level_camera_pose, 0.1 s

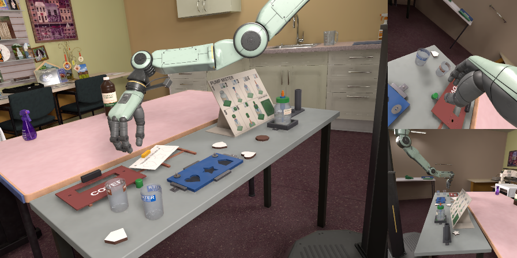R -219 312 870, 0 100 0, -53 0 -85, 34, tips 20 30 149, 31 82 150, 8 83 150, -13 48 79. Base. Camera 458, -3 31 95, 100 9 0
R445578467500600500447500415034t500500500i500500500m500500500r500500500 B500500500

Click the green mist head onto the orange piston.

R445582467500600500447500415034
